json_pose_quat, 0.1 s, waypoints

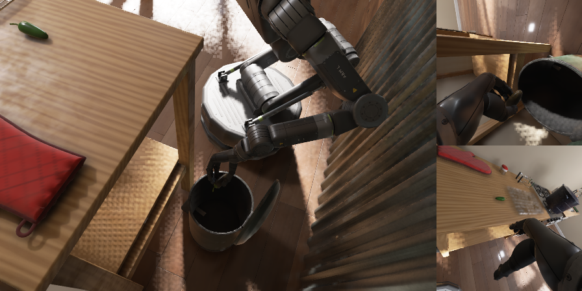R 435 41 1062, 0 0 -100, 100 0 0, 96, tips 15 -12 123, 21 106 124, 4 106 125, -13 107 122, -28 104 102. L 393 441 471, 42 51 -76, -46 83 30, 18, tips 16 -28 125, 21 -62 126, 4 -61 125, -12 -54 122, -28 -57 109. Camera 610 761 1367, -26 -43 -86, -92 39 8
{"right": {"position": [0.435, 0.041, 1.062], "rotation": [0.000, 0.708, 0.707, -0.001], "gripper": 0.096, "thumb": [0.015, -0.012, 0.123], "index": [0.021, 0.106, 0.124], "middle": [0.004, 0.106, 0.125], "ring": [-0.013, 0.107, 0.122], "little": [-0.028, 0.104, 0.102]}, "left": {"position": [0.393, 0.441, 0.471], "rotation": [0.272, -0.188, 0.918, 0.220], "gripper": 0.018, "thumb": [0.016, -0.028, 0.125], "index": [0.021, -0.062, 0.126], "middle": [0.004, -0.061, 0.125], "ring": [-0.012, -0.054, 0.122], "little": [-0.028, -0.057, 0.109]}}

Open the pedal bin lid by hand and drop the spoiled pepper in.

{"left": {"position": [0.391, 0.446, 0.377], "rotation": [0.267, -0.232, 0.902, 0.249], "gripper": 0.004, "thumb": [0.017, -0.043, 0.120], "index": [0.020, -0.051, 0.123], "middle": [0.004, -0.057, 0.123]}}
